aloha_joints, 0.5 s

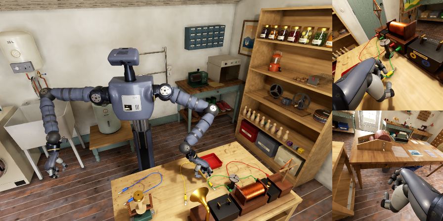R joints 3 96 -39 117 39 -18 83, 440 -400 1002, 10 35 -93, 97 -26 0, 14, tips 17 26 106, 18 67 108, 6 44 74, -10 40 66, -21 39 60. L joints 37 68 -73 112 22 -89 156, 440 439 920, 36 2 -93, 6 -100 0, 14, tips 17 -27 106, 17 -68 108, 7 -44 74, -10 -40 66, -21 -39 59. Torso joints 832. Base. Camera 1118 235 1798, -86 -1 -50, 2 100 -4
[0.641, 1.193, -1.266, 1.958, 0.385, -1.550, 2.719, 0.15, 0.017, -0.027, 0.106, 0.017, -0.068, 0.108, 0.007, -0.044, 0.074, -0.010, -0.040, 0.066, -0.021, -0.039, 0.059, 0.051, 1.683, -0.678, 2.036, 0.689, -0.322, 1.453, 0.15, 0.017, 0.026, 0.106, 0.018, 0.067, 0.108, 0.006, 0.044, 0.074, -0.010, 0.040, 0.066, -0.021, 0.039, 0.060, 0.832, 0.000, 0.000, 0.000]

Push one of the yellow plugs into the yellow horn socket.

[0.731, 0.895, -1.331, 1.852, 0.310, -1.664, 2.672, 0.15, 0.017, -0.026, 0.106, 0.017, -0.068, 0.108, 0.007, -0.043, 0.073, -0.010, -0.040, 0.066, -0.021, -0.039, 0.059, 0.054, 1.686, -0.681, 2.040, 0.682, -0.322, 1.460, 0.15, 0.017, 0.026, 0.106, 0.018, 0.068, 0.107, 0.006, 0.044, 0.074, -0.010, 0.041, 0.067, -0.021, 0.039, 0.060, 0.832, 0.000, 0.000, 0.000]
